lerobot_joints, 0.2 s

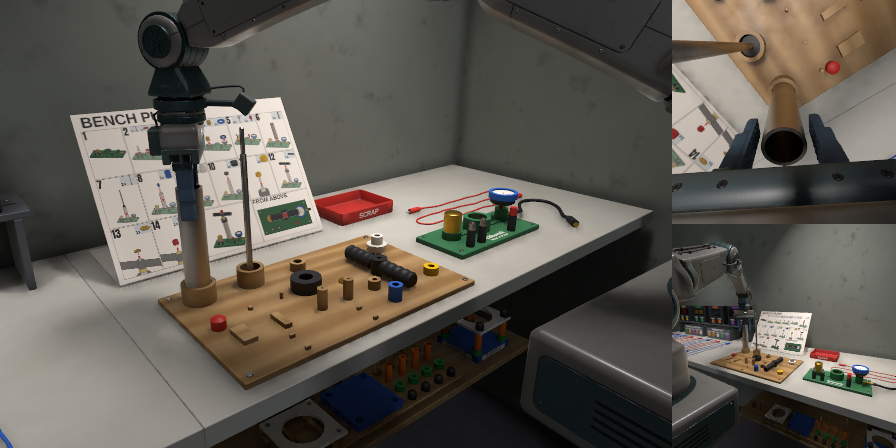R joints -25 58 13 55 -12 68 -28, 644 347 152, 0 0 -100, -90 44 1, 51. Torso joints 541. Base. Camera -61 591 386, 77 -54 -34, -58 -81 0
{"j1.pos": -24.8, "j2.pos": 58.2, "j3.pos": 13.2, "j4.pos": 54.6, "j5.pos": -11.7, "j6.pos": 68.4, "j7.pos": -27.9, "grip.pos": 46, "t1.pos": 541.2, "forward.pos": 0.0, "left.pos": 0.0, "turn_left.pos": 0.0}

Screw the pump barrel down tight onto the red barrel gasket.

{"j1.pos": -24.7, "j2.pos": 58.0, "j3.pos": 13.2, "j4.pos": 55.0, "j5.pos": -11.7, "j6.pos": 68.2, "j7.pos": -27.8, "grip.pos": 23, "t1.pos": 541.2, "forward.pos": 0.0, "left.pos": 0.0, "turn_left.pos": 0.0}
